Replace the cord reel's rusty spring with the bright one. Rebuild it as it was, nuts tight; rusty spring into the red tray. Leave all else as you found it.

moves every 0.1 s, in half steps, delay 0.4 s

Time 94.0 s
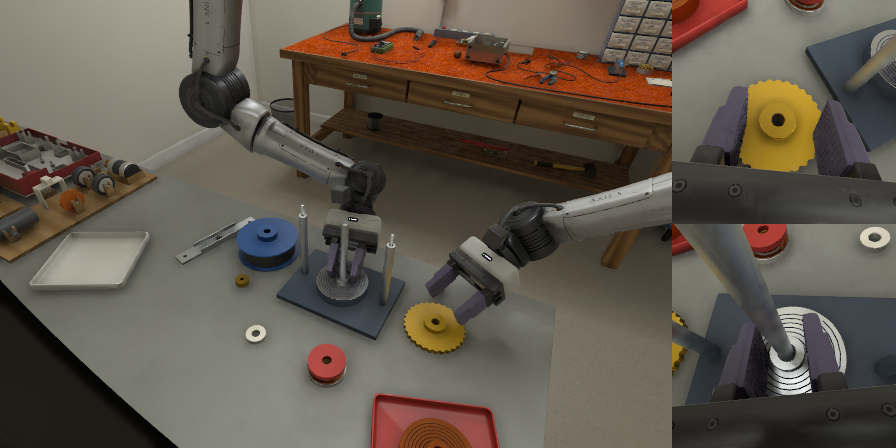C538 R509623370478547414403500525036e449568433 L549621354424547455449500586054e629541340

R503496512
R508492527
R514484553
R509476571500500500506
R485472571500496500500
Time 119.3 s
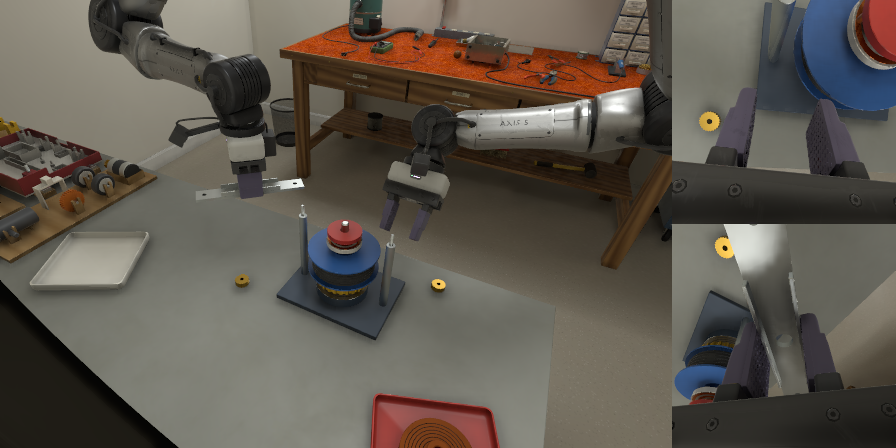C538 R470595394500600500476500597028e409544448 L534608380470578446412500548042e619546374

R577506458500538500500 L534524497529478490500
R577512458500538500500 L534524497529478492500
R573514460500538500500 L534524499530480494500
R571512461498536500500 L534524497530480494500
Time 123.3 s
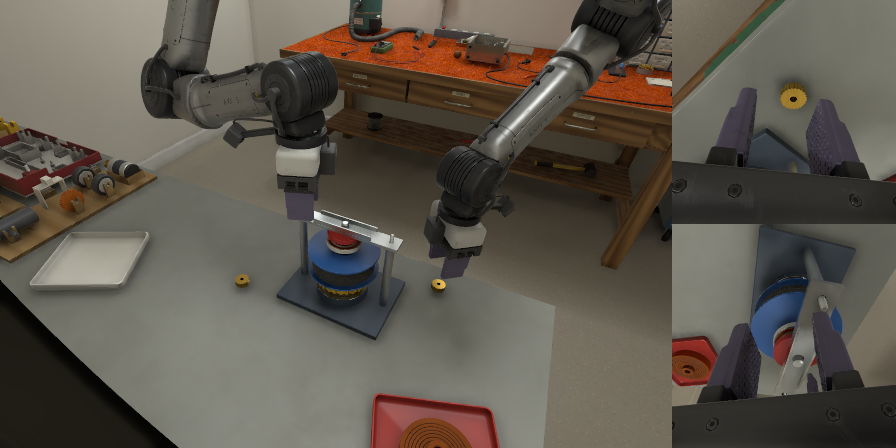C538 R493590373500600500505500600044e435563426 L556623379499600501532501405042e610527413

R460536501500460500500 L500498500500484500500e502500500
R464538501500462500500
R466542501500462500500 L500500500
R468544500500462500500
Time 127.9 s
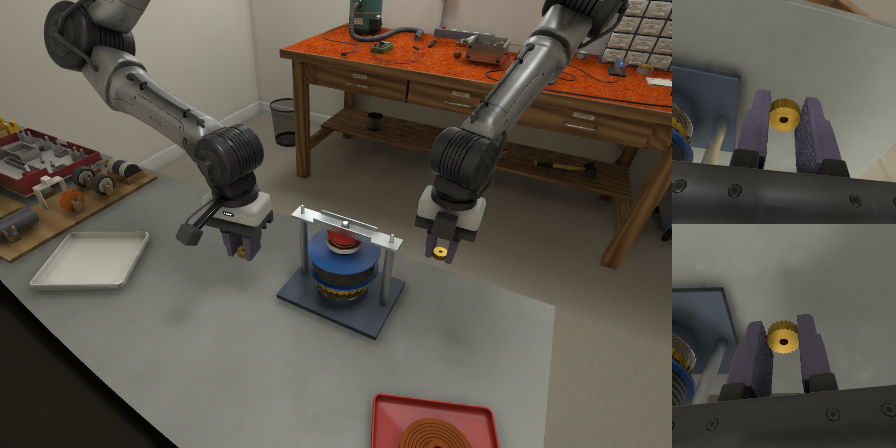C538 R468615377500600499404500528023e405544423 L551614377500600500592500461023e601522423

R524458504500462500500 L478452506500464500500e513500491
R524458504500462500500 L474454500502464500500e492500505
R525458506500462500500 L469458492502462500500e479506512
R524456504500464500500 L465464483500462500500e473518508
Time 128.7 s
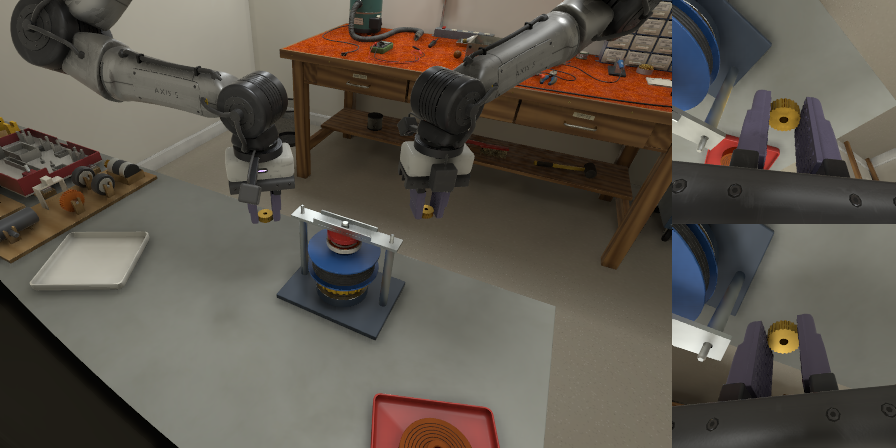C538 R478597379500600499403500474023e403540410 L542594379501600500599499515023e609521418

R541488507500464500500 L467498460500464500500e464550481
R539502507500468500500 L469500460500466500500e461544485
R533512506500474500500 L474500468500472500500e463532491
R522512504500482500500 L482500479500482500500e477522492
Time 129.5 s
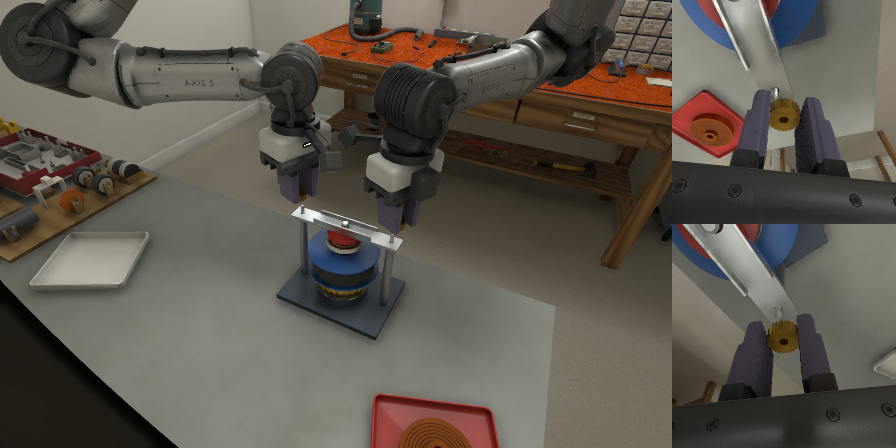C538 R492589381500600500427500432023e410540392 L528590365500600501580500560023e594538414

hold
R498504498 L498502500
R498508498 L498508500
R498514500 L498514500
R500518500 L500520500498500500500
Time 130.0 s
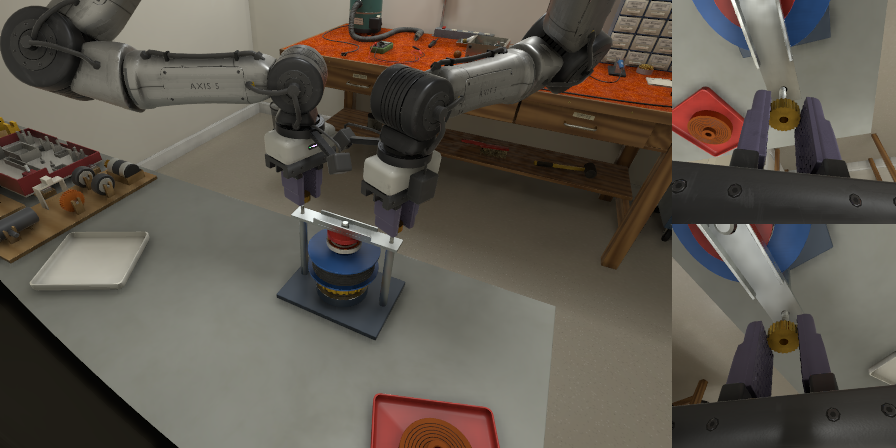C538 R493590382500600500429500429023e412541391 L527590364500600501578500562023e593540413

R500520500 L500520500
R500516500500508498500 L500518502500506500500
R500510500500542498500 L500510500500540500500
R500504500500578500500e511538565 L500504502500578500500e550536424
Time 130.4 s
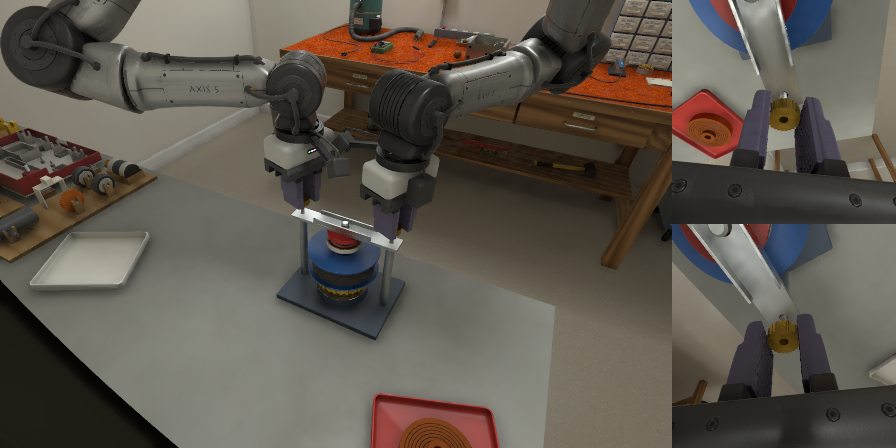C538 R492592382500600500429500429023e411541391 L527592364500600500578500562023e592540412

R500502500502602500500 L500502502500602500500
R500502500502612500500 L500502502500614500500
R500502500500616500500 L500502502500618500500e545544376
R500502500500618500500 L500502502500618500500
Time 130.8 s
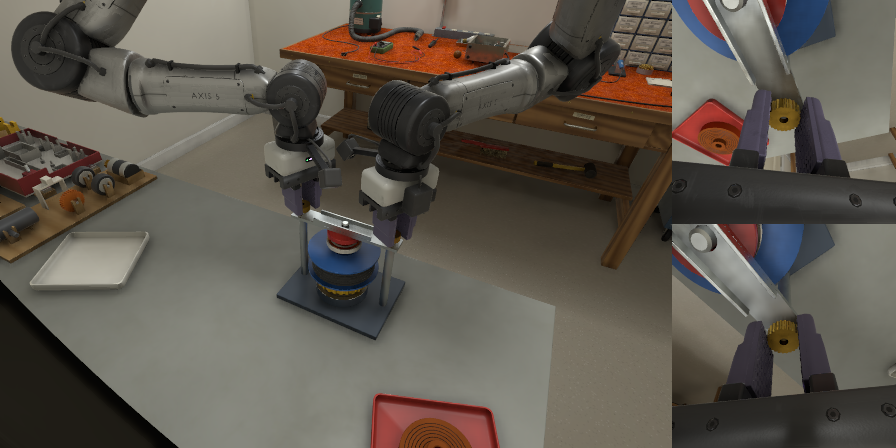C538 R493595382501600500417500444023e412543394 L527595364500600500588500547023e595542409

R500502500500618500500 L500502502500616500500
R500502500500618500500 L500502502502616500500
R500502500500618500500e554532580 L500502500502618500500
R500502500500618500500 L500502500500618500500
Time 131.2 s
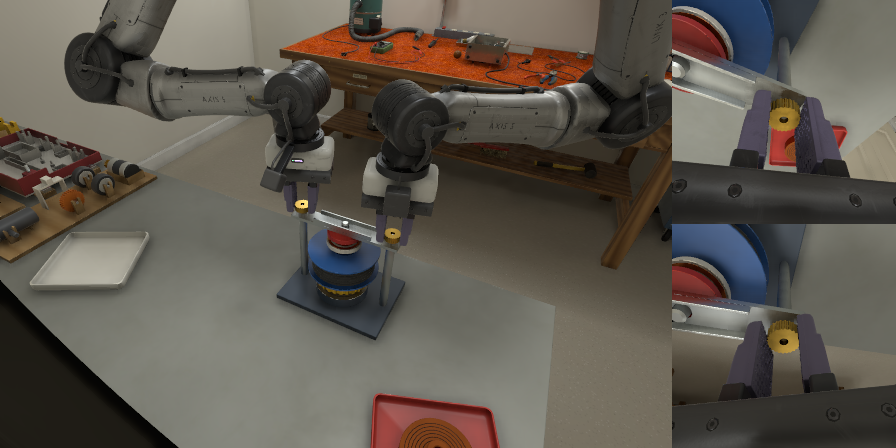C538 R493595382500600500402500520023e416552411 L527595364500600499595500470023e606551387

R500502498500618500500 L500502500500618500500
R500502498500618500500 L500502500500618500500
R500502498500618500500 L500502500500618500500e472508392
R500502498500616500500 L500502500500616500500
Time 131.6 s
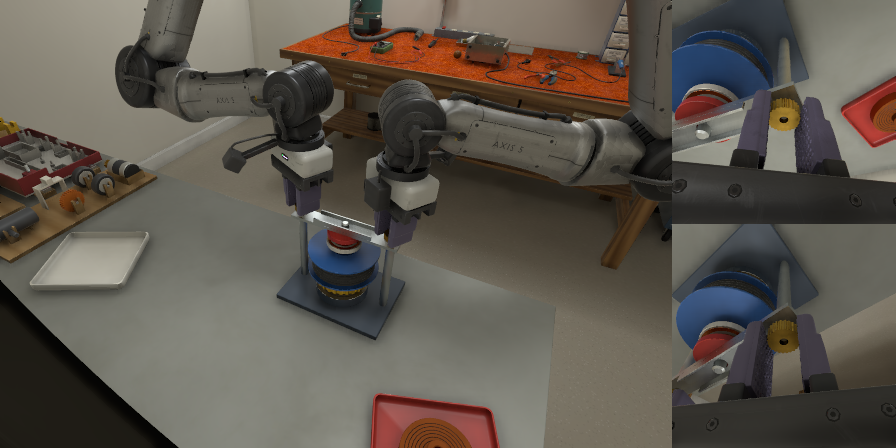C538 R493595382500600500449500586023e425559427 L527595364500600500542500409023e609557362

R498502498500616500500 L500502500500616500500
R498502498500618500500 L500502500500618500500
R498502498500618500500 L500502500500618500500
R498502498500618500500 L498502500500618500500
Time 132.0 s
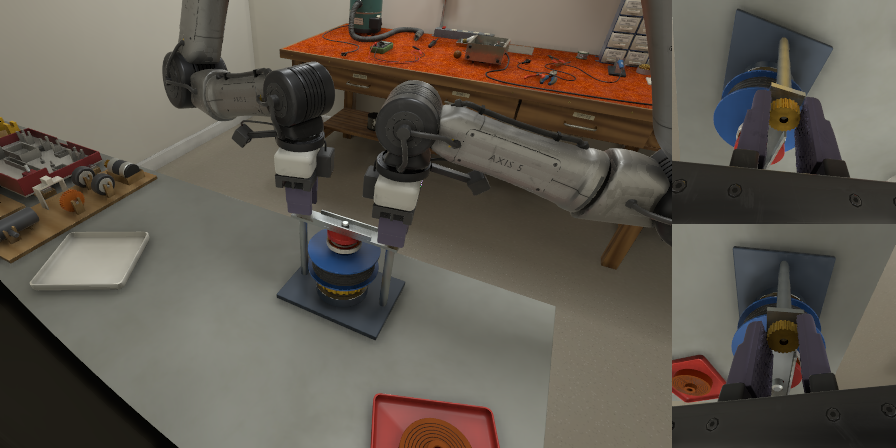C538 R493595381500600500530500595023e438564441 L527595364500600500461500408023e605559340

R498502498500618500500 L498502500500618500500
R498502500500618500500 L498502500500616500500
R498502500500618500500 L498502500500616500500
R498502500500618500500 L498502500500618500500
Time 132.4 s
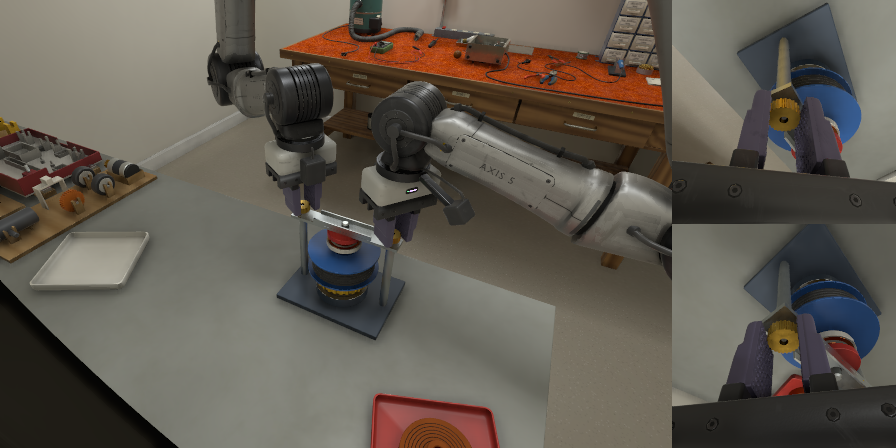C538 R493595381500600500590500543023e455566452 L527595363500600500405500467023e597559322

R498502500500618500500 L498502502500618500500
R498502500500616500500 L498502502500616500500
R498502500500612500500 L498502502500610500500
R498502500500598500500e598466493 L498502502500598500500
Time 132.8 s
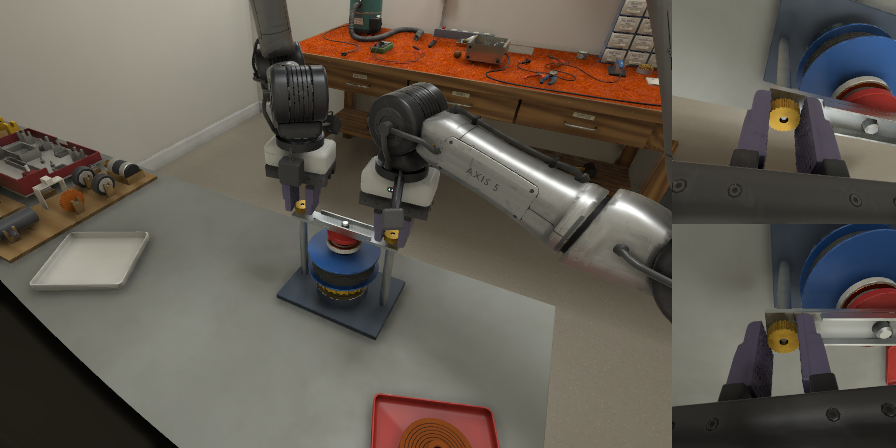C538 R493595381500600500592500461023e477564460 L527595363500600500412500548023e586556307

R498502500500562500500 L500502502500562500500
L500502502500526500500
hold
hold
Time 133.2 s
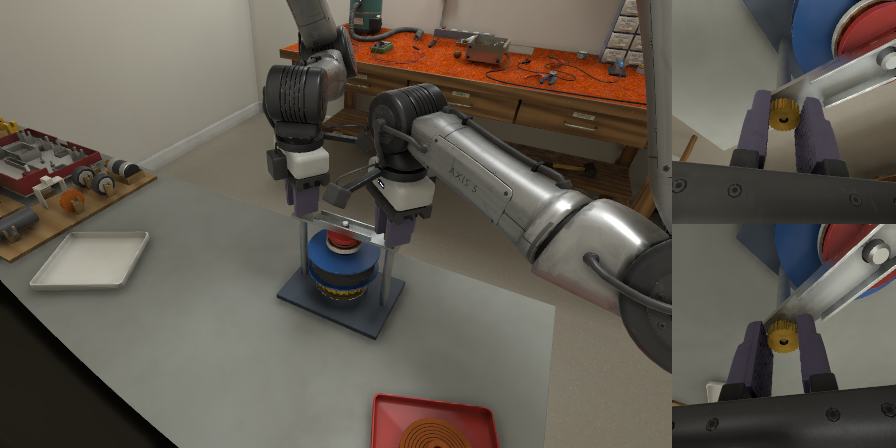C538 R493595381500600500536500407023e502558462 L527595364500600500473500596023e572552296

R498504500500500500510 L500502500500500500510
hold
hold
hold
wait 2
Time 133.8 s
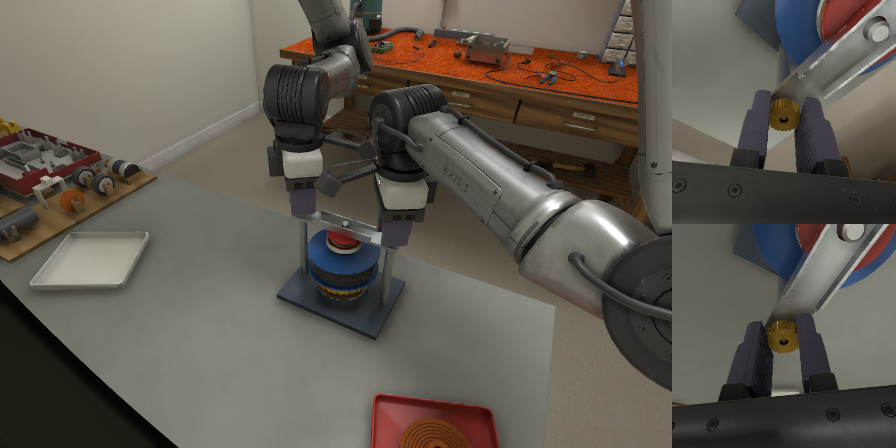C538 R493595381500600500519500402023e509555461 L527595364500600500492500600023e567550292

R500498500500494500500 L498500502500492500500
R500498500500462500500 L498500502500460500500
R502500500500424500500 L500500502500424500500
R500502500500398500500e390536506 L502500500500398500500
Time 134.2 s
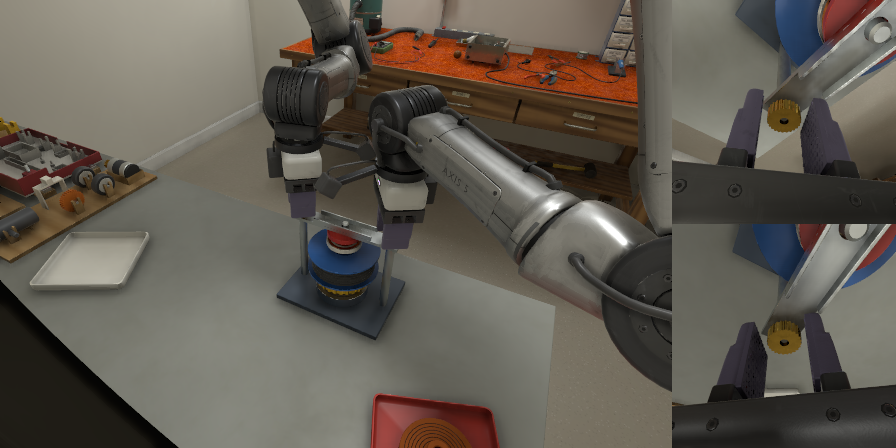C538 R492595382500600500519500402033e509555461 L527595364500600500492500600033e567550292

R500502500500388500500 L502500500500388500500
R498500500500384500500 L500500500500384502500
R500500500500384500500 L502500500498384500500
R500500500500384500500 L502500500498384500500
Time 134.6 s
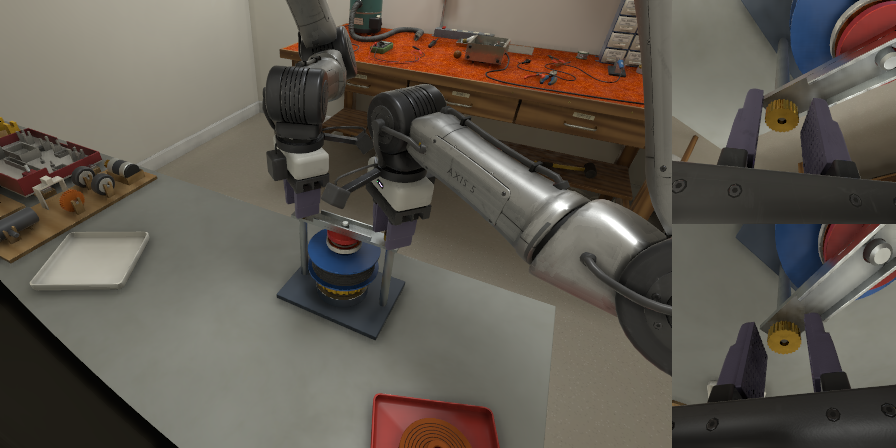C538 R493595381500600500552500415033e502558462 L527595364501600500457500590033e572552296

R500502500500384500500 L500502500500386500500
R500500498502384498500 L500502500500384500500
R500500498502386498500 L500500500500384500500
R500500500500386500500 L500500500498384500500
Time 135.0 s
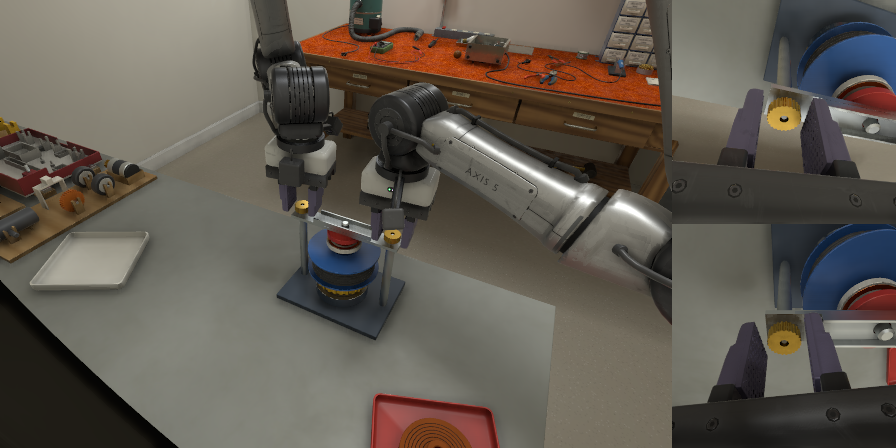C538 R493595381499600500598501481033e477564460 L527595364501600500404501529033e586556307

R500500500500386500500 L500500500498386500500
R500500500500384500500 L498500500500386500500
R500500498500384498500 L498500500500386500500
R500500500502384498500 L500500502500384500500
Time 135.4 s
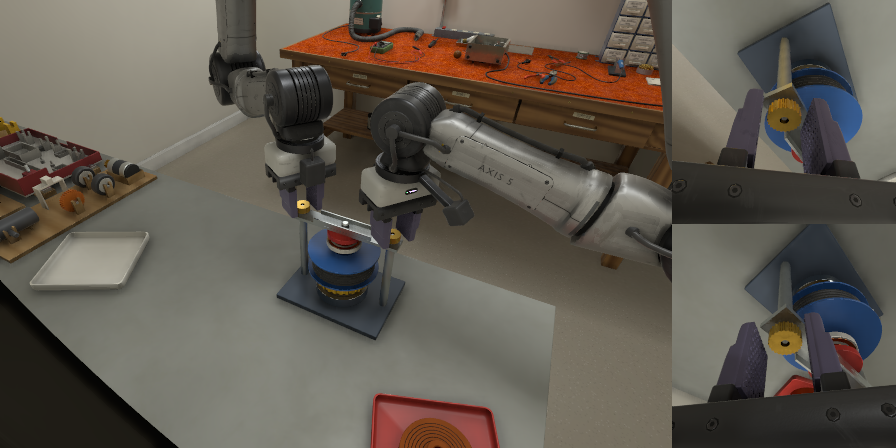C538 R493595381500600500580500560033e456566452 L527595364500600501414501448033e597559321

R500500500502386500500 L500500502498384500500
R502500500500386500500 L500500500498384500500
R500500500500384500500 L500500500498384500500
R498500500500384500500 L500500500500386500500
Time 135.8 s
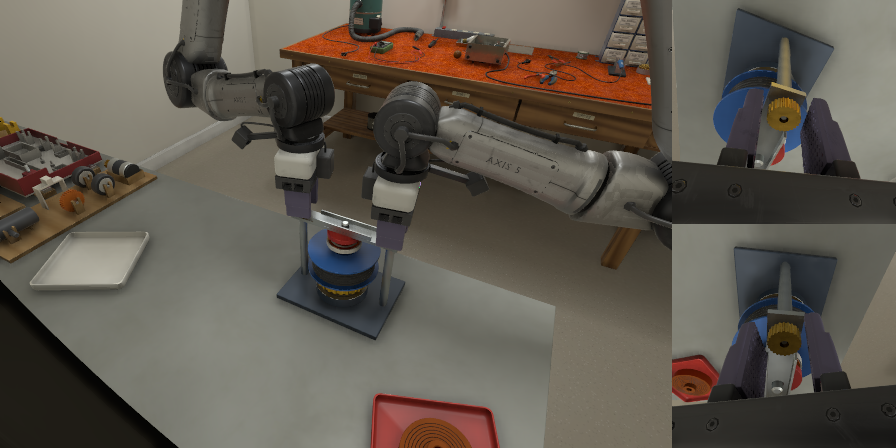C538 R493595381500600499509501600033e439564441 L527595364500600501480501402033e604559339

R500500498500386498500 L500500500500386500500
R502500500500386498500 L500500500498386500500
R500498500500386500500 L500500502498386500500
R500498500500384500500 L500500502500384500500
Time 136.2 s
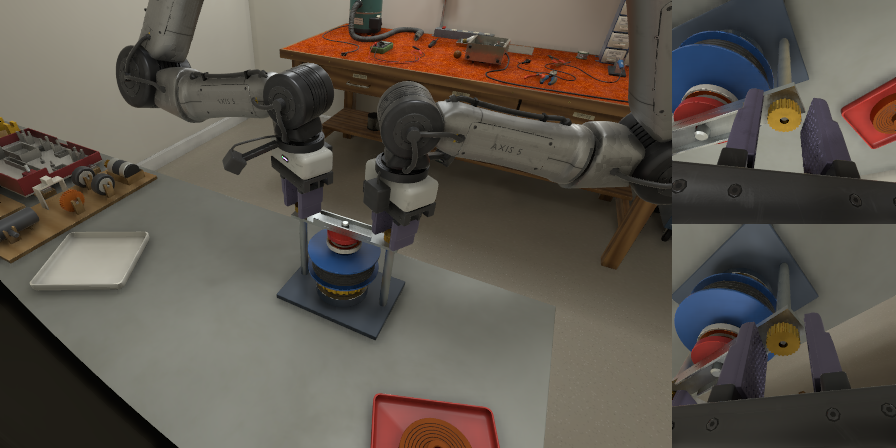C538 R493595382500600499432500573033e425559427 L527595364500600500560500420033e609557361

R500500498502386500500 L498498500500386500500e455456616
R500500500502392500500 L498498500498392500500
R500500500500404500500e487462431 L498500500498404500500
R500500500500440500500 L500500500498440500500
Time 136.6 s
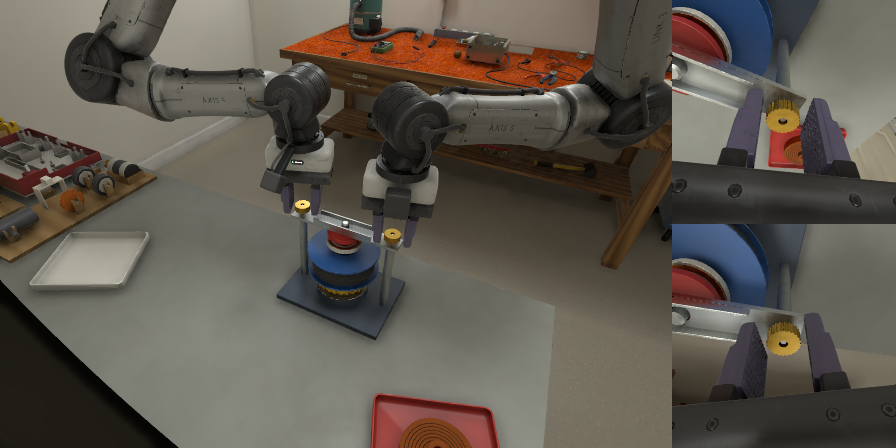C538 R493595382500600499400500500033e416552411 L528596364500600500600500490033e606551387

R500500500500476500500 L500498500498478500500
hold
R500500500500502500467 L498500500500500500467
hold
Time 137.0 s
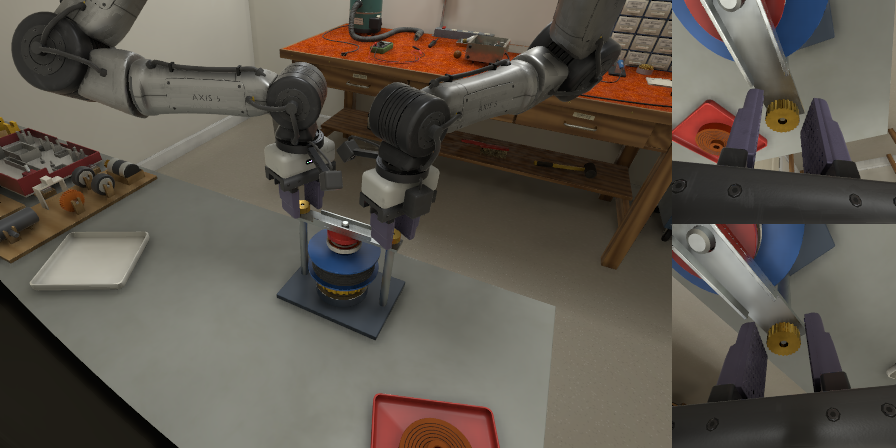C538 R492595382500600500426500433033e412543394 L527596364500600500580500560033e595542409

hold
hold
hold
hold
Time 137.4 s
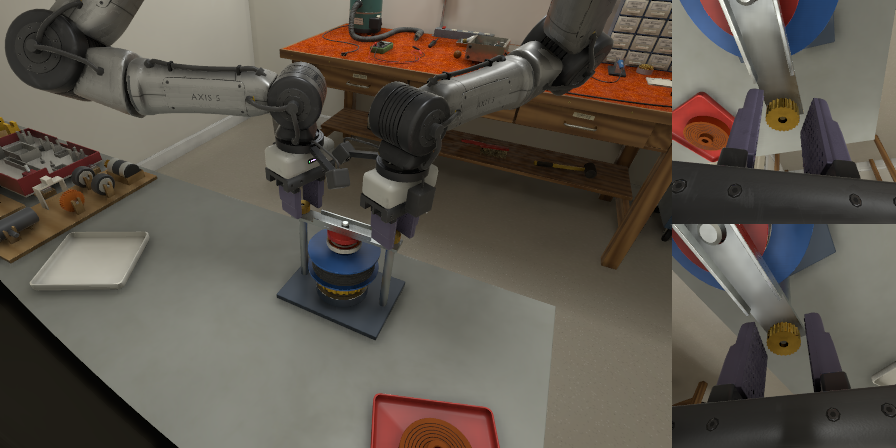C538 R493595381500600500429500430033e412542392 L527595364500600500578500563033e593540412

R500500500500506500500 L500500502500508500500
R500500500500540500500 L500500500500540500500e531520460
R500500500500578500500 L500500502500578500500
R500500500500602500500 L500500502500602500500
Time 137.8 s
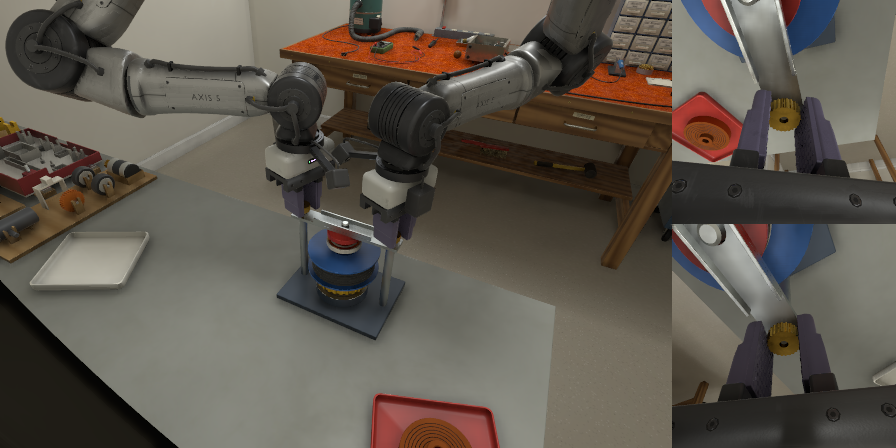C538 R493595381500600500429500430023e412542392 L527595364500600500578500563023e593540412

R500500500500612500500 L500500502500612500500e553546384
R500500500500614500500 L500500502502616500500
R500500500500616500500e537540585 L500500502502616500500
R500500500500616500500 L500500502500616500500
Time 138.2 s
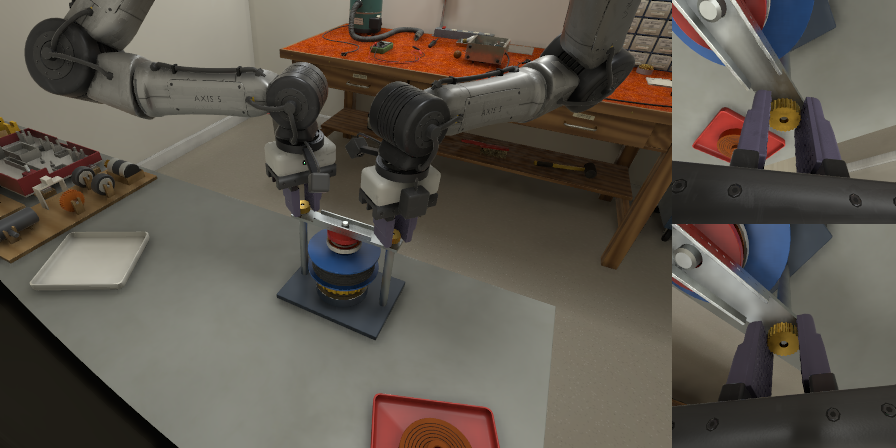C538 R493595381500600500408500460023e413545398 L527595364500600499595500530023e598544404

R500500500500616500500 L500500502500616500500
R500500500500614500500 L500500502500616500500
R500500500500614500500 L500500502500614500500
R498500500500616500500 L500500502500616500500
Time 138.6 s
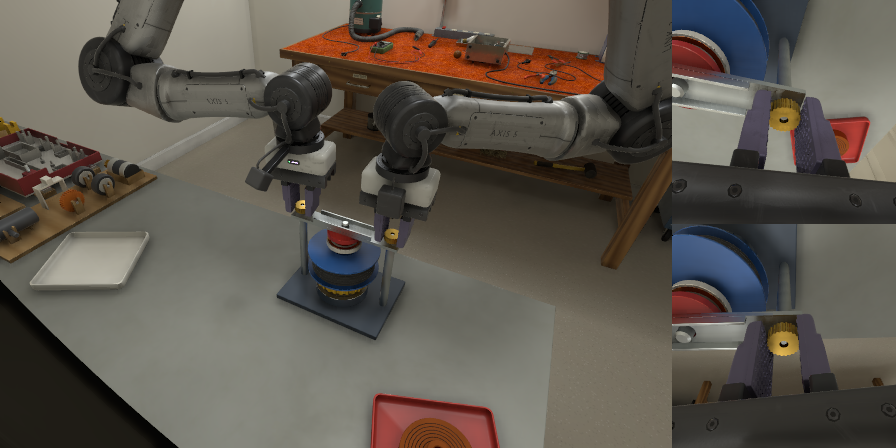C538 R493595382500600500409500541023e418554415 L527595364500600500587500450023e607553380

R498500500498616500500 L500500502500616500500
R498500500498616500500 L500500502500616498500
R498500500500616500500 L500500502500614498500
R498500500500616500500 L500500502500614500500
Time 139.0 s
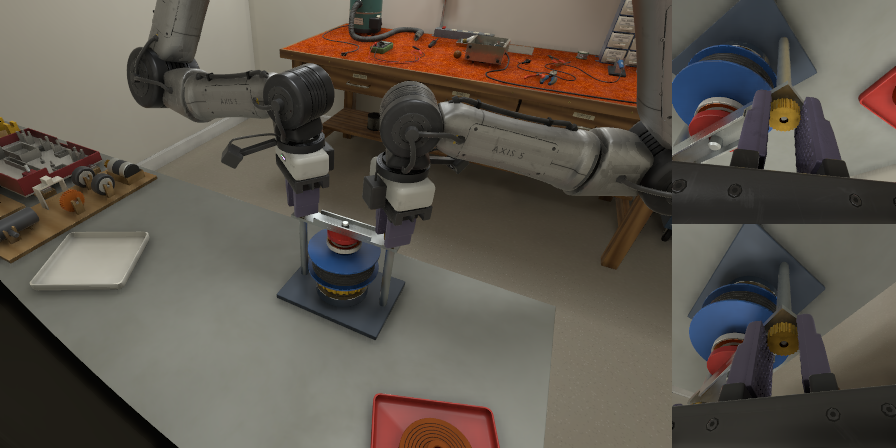C538 R493596381500600500468500595023e428560430 L527595364499600500521500402023e608557356

R498500500500616500500 L500500502500616500500
R498500500500616500500 L500500500500616500500
R498500500500614500500 L500500502500616500500
R498500500500614500500 L500500502500616500500
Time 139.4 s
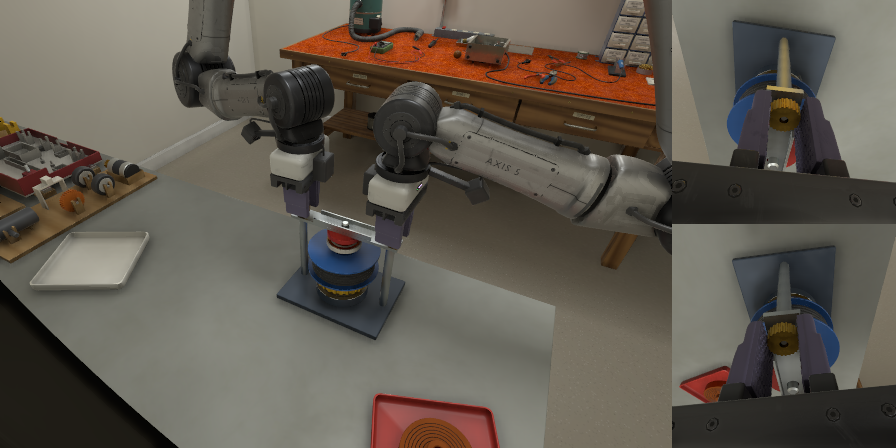C538 R493596381500600500549500587023e442564444 L527595364500600500442500418023e603559335

R498500500500616500500 L500500502500616500500
R500500500500616500500 L500500502500616500500
R500500500500616500500 L500500502500616500500
R500500500500616500500 L500500502500616500500
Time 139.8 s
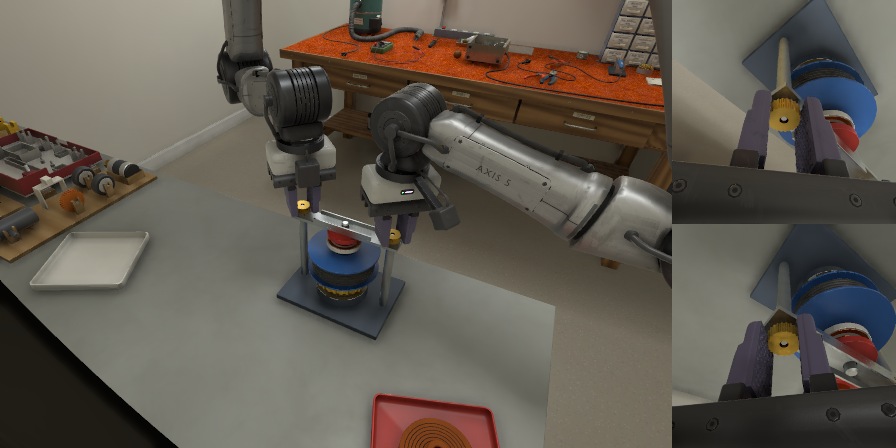C538 R493596381500600500598500522023e460565454 L527595364500600500401500488023e595558318

R500500500500614500500 L500500502500614500500
R500500500500608500500 L500500502500608500500
R500500500500596500500 L500500502500596500500
R500500500500560500500 L500500502500560500500
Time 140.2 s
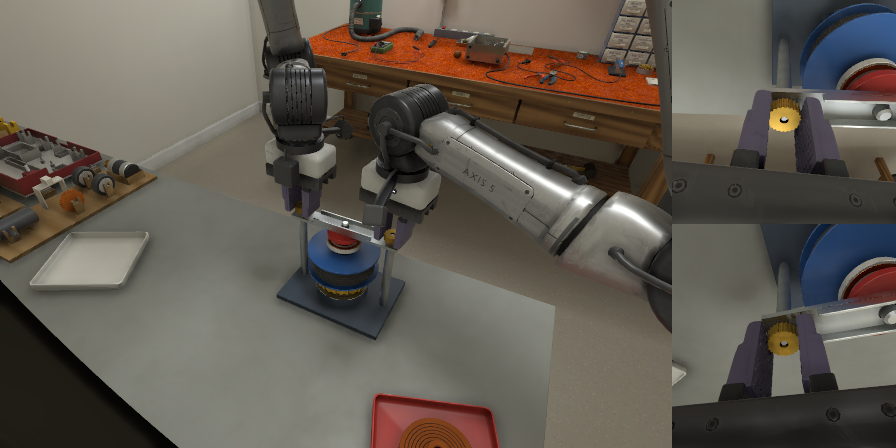C538 R493596381500600500582500442023e482563461 L527595364500600500425500566023e583555304

L500500502500524500500
hold
hold
R500500500500500500510 L500500502500498500510
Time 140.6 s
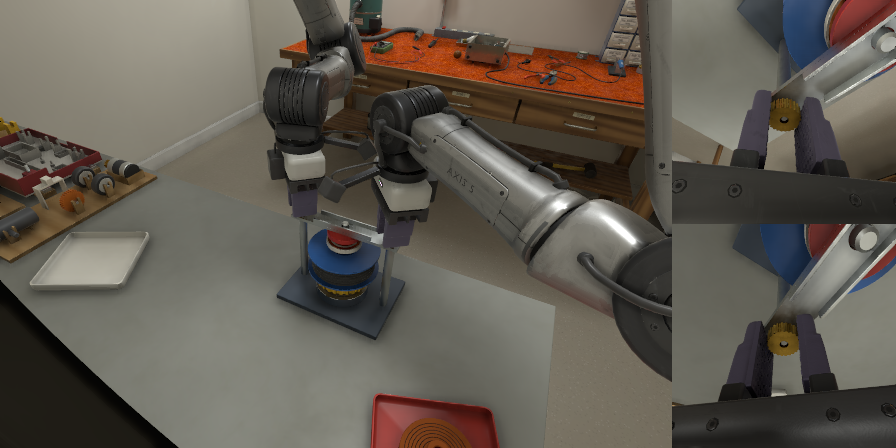C538 R493596381500600500522500402023e506556462 L527596364500600500488500599023e570551294

hold
hold
hold
L498500502500498500500
hold
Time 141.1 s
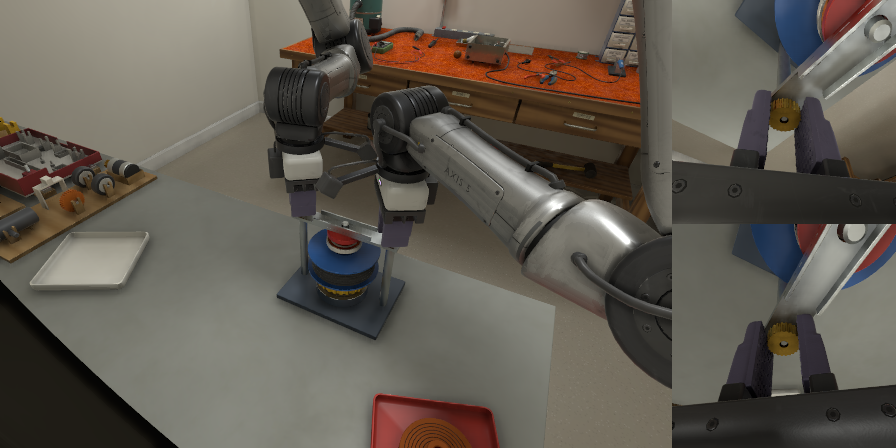C538 R493596381500600500518500402023e509554461 L527596364500600500493500600023e568550292

R502498498500492500500 L496500500500492500500
R502498498500458500500 L498498500500460500500
R500498498500422500500e416532508 L498498500500422500500
R498498498500398500500 L500500502500398500500
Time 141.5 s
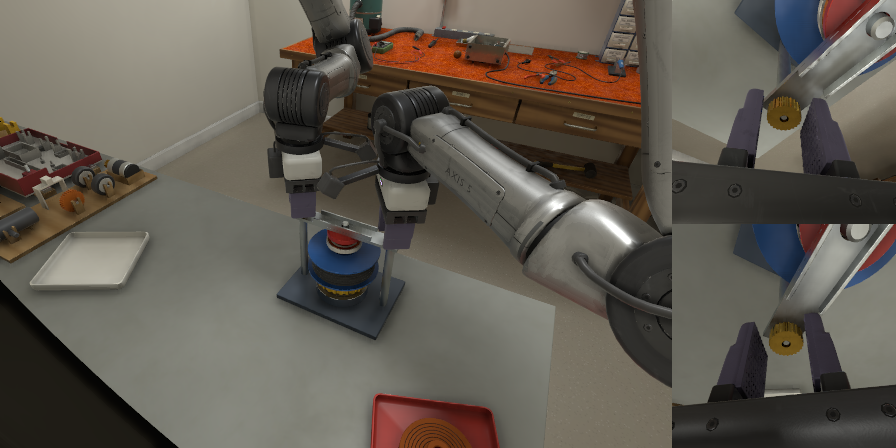C538 R492596382500600500517500402033e509554461 L528596364500600500492500600033e568550293

R498500500500388500500 L498500500500388500500
R500500500500384500500 L500500500500386500500
R500500500500384500500 L500500500500384502500
R500500500500384498500 L500500500498384500500
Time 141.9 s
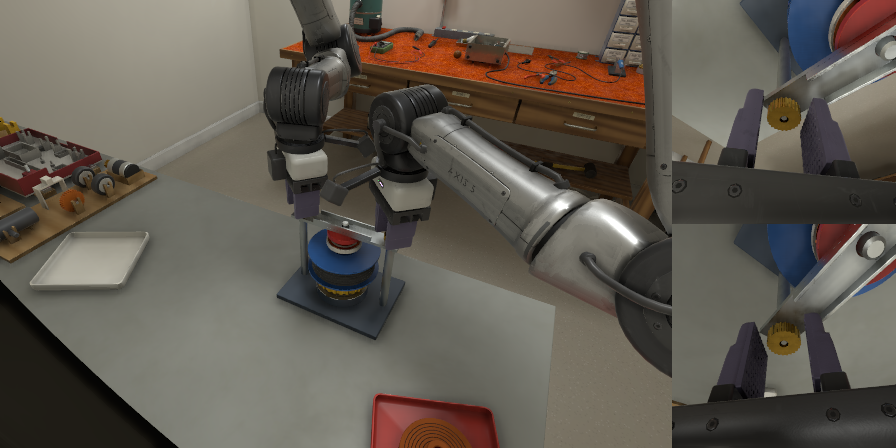C538 R493595381500600500544500410033e501558462 L527595364501600500465500594033e573552296

R500500500502384498500e387514464 L500500500498384500500
R500500498500384500500 L500500500500386500500
R500500498500386500500 L500500500500386500500
R502500500500386500500 L500500500500384500500
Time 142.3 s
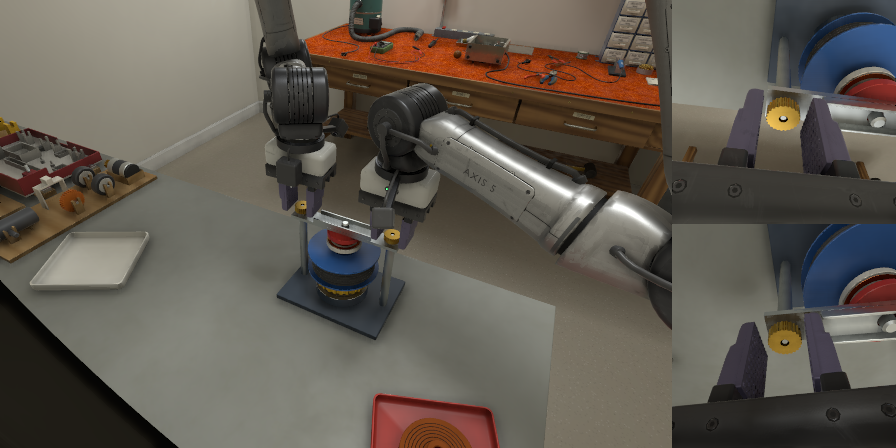C538 R492595381499600500596501471033e477564460 L527595364500600501408500539033e586556307

R500500500502384500500 L500500502498384500500
R500500500502384498500 L500500500498386500500
R500500500500386498500 L500500500500386500500
R500500500500386498500 L500500500500384500500
